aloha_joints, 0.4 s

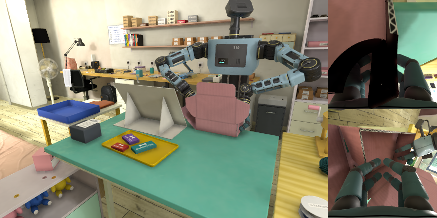R joints 61 55 -93 111 100 -29 -56, 406 -42 82, 9 76 -65, -7 66 75, 4, tips 19 -10 131, 19 10 131, -19 10 131, -19 -9 131. L joints 68 48 -110 123 19 -70 6, 434 146 35, 57 0 -82, 2 100 1, 4, tips 19 10 127, 19 -10 127, -19 -10 128, -19 10 127. Torso joints 713. Base. Camera 1484 315 493, -81 -49 -32, -51 86 -3
[1.189, 0.836, -1.920, 2.147, 0.326, -1.223, 0.105, 0.04, 0.019, 0.010, 0.127, 0.019, -0.010, 0.127, -0.019, -0.010, 0.128, -0.019, 0.010, 0.127, 1.065, 0.964, -1.627, 1.943, 1.752, -0.514, -0.982, 0.03, 0.019, -0.010, 0.131, 0.019, 0.010, 0.131, -0.019, 0.010, 0.131, -0.019, -0.009, 0.131, 0.713, 0.000, 0.000, 0.000]

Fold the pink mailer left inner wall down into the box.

[1.115, 0.751, -2.017, 2.110, 0.006, -1.357, 0.229, 0.08, 0.019, 0.011, 0.127, 0.019, -0.014, 0.128, -0.019, -0.005, 0.126, -0.019, 0.003, 0.125, 1.034, 0.947, -1.608, 1.900, 1.840, -0.543, -1.030, 0.12, 0.019, -0.020, 0.134, 0.019, 0.009, 0.131, -0.019, 0.009, 0.131, -0.019, -0.016, 0.133, 0.713, 0.000, 0.000, 0.000]
